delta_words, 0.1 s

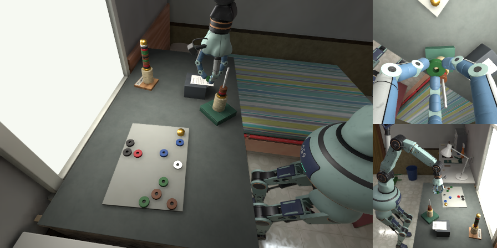R 100 327 519, -1 100 0, -6 0 100, 24, tips 0 -18 146, 18 11 146, -19 11 146. Base. Camera 573, 4 74 67, 100 -5 0

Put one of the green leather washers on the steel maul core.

R right 33 up 17 away 33 ccw 1 close 15t500512495i483492492m516490491 B500500500
